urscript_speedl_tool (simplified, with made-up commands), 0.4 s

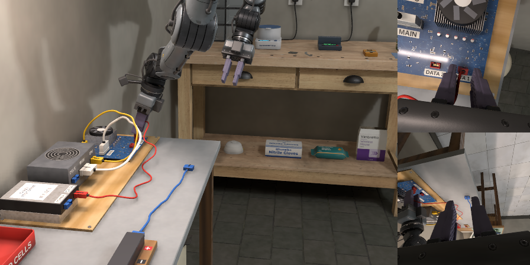R 98 377 1605, -30 81 -51, 94 16 -30, 27. L -185 510 1518, -34 94 6, 17 0 99, 26. Base. Camera 562, 0 33 95, 100 0 0

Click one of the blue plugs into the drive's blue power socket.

right: speedl(in_tool([0.000, 0.000, 0.000, 0.00, 0.00, 0.00]), a=5)
right: rq_move(183)
left: speedl(in_tool([-0.003, -0.020, -0.193, 0.03, 0.00, -0.06]), a=5)
left: rq_move(150)
set_base([0.000, 0.000, 0.000])
